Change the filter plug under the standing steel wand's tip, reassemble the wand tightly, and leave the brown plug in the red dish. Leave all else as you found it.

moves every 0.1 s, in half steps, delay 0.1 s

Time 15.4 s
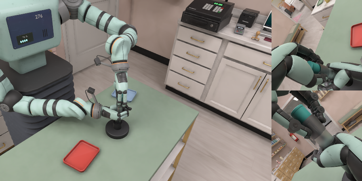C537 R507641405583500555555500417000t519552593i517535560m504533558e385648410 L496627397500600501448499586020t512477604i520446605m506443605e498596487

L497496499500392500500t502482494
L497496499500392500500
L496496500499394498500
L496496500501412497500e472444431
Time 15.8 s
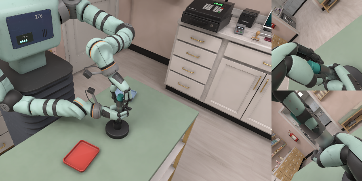C537 R507641405584500555555500416000t519552593i517535560m504533558e385648410 L496627396499600500402499521020t513477604i521446605m506443605e493589471

L496496500502430499500e474424441
L494498500503436501500e464378443
L494500502503434501500e432342428
Re503498490 L500498504501428502500e401366421
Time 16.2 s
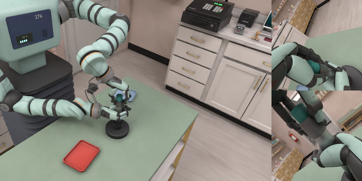C537 R507641404584500554554500416000t519552593i517535559m504533558e385648411 L496627396500600501406500466019t513476604i521446605m506443605e484563457

L503494501498444501500e419430442
L501494497497474499500
L500494500
hold
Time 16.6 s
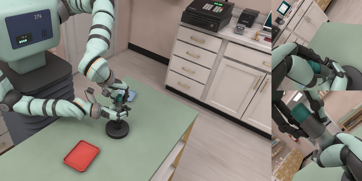C537 R507641404584500555555500416000t519552593i517535559m504533558e385648411 L496627396500600500422500438020t513477604i521446605m506443605e473554450

R498496501 Lt501483495
L494496502500504500500t500492498i499504499m500505499
L496496501t500501500i500499500m500499500
L498496501500504500500
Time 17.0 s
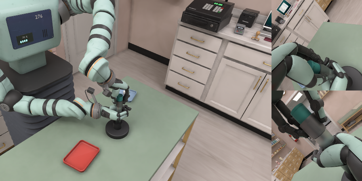C537 R507641404584500555555500416000t519552593i517535560m504533558e385648411 L496627396500600500421500439021t513478604i521446605m506443605e473554450

L499496503500506500500t500501500i500499500m500498500
L497496503500524500500t500501500i500498500m500498500
L499496503500552500500t500503500i500497500m500497500
L499498503500578500500t499505500i499493500m500496500
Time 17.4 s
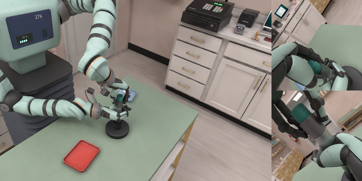C537 R507641404584500555555501416000t519552593i517535560m504533558e385648410 L496626396500600500413500451026t514480604i521443606m506441605e477551454

L498498501500596500500t499505500
L498498501501604502500t499502500i499497500
L498498501499606503500m499500500
L498498501498608501500
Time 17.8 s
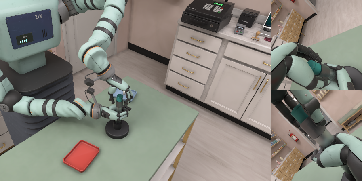C537 R507641404584500555555501416000t519552593i517535560m504533558e385648410 L496626396500600501402500522035t513485604i520437606m506437605e490552470

L499496503498608501500e554536586
L499498503498606501500
L500498500499604503500
L500498500501602502500
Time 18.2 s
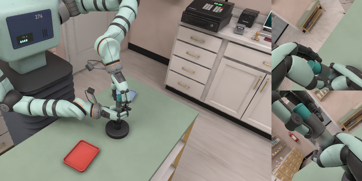C537 R507641404584500555555501416000t519552593i517535560m504533558e385648410 L496627396500600501449499586034t513484604i520437606m505438605e499559486

L500498500498598501500
L500498500498598501500e512578514
L500498500499602503500
L498498501500606504500
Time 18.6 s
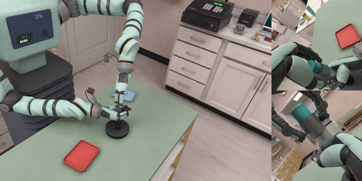C537 R507641404584500555555501416000t519552593i517535560m504533558e385648410 L497626396502600501522498598034t513484604i520437606m505438605e502573489

L496498500500608504500
L495498498499602503500
L493498499500590500500e456528408
L494498500500568500500e458522418
